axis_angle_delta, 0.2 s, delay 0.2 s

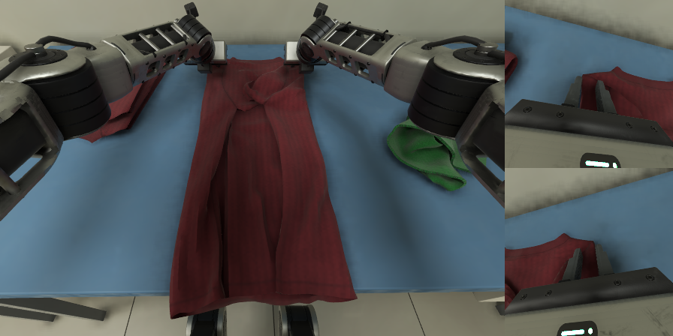R 769 -136 819, 77 0 -64, 0 -100 0, 25. L 770 121 819, 76 -1 -65, -1 -100 0, 26. Base. Head 0 52. Camera 115 0 1155, 62 0 -79, 0 -100 0

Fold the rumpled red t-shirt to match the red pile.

right position: 0.0 0.3 -0.1; rotation: 0.60 -0.75 -0.30 0.2; gripper: 1.5
left position: 0.0 -0.2 -0.2; rotation: 0.96 -0.30 0.01 0.4; gripper: 1.5
base: 0.0 0.0 0.0
